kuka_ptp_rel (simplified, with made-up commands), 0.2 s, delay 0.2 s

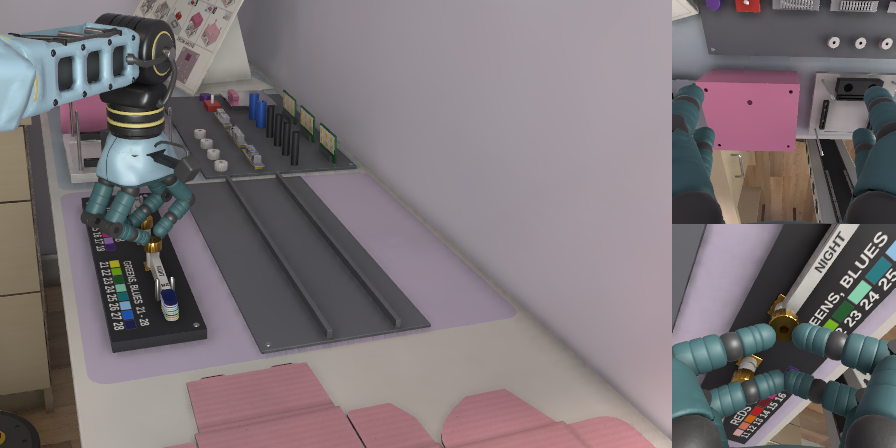R joints 33 71 -53 128 66 -86 -160, 356 -270 815, 0 -1 -100, -85 -53 0, 9, tips 19 -13 108, 19 13 109, -19 5 108, -19 -6 108. L joints 106 51 -94 94 -79 97 -47, 498 247 1023, 0 0 -100, 0 -100 0, 112, tips 19 66 131, 19 -66 131, -19 -66 131, -19 66 131. Torso joints 662. Base. Camera 243 -1046 1216, 38 82 -43, 92 -38 8

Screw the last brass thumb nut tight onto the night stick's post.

R: PTP_REL {A1 -0.78, A2 -1.36, A3 1.52, A4 -1.15, A5 -0.61, A6 -0.84, A7 17.85}
R: GRIP(0.0)
